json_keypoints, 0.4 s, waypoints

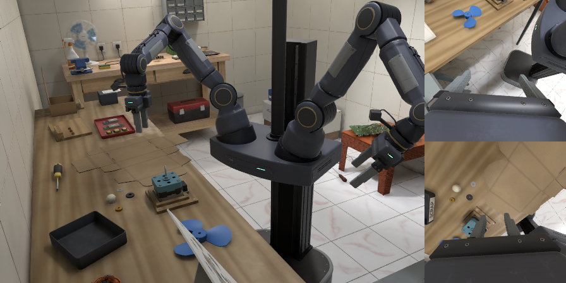R 422 -280 213, 0 0 -100, -90 -44 0, 40. L 261 426 178, 22 -61 -76, -94 -34 0, 110. Base. Camera 1143 723 640, -68 -63 -38, -66 75 -5
{"right": {"points": [421.9, -280.3, 332.9, 449.0, -267.0, 212.9, 395.3, -293.5, 212.8]}, "left": {"points": [234.8, 498.3, 269.8, 200.3, 403.3, 178.1, 322.4, 447.9, 178.0]}, "base": [0.0, 0.0, 0.000]}

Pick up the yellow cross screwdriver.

{"right": {"points": [421.9, -280.1, 332.9, 449.0, -266.9, 212.9, 395.3, -293.4, 212.8]}, "left": {"points": [235.1, 498.7, 269.4, 200.6, 403.7, 177.8, 322.7, 448.3, 177.8]}, "base": [-7.1, -13.8, 0.045]}
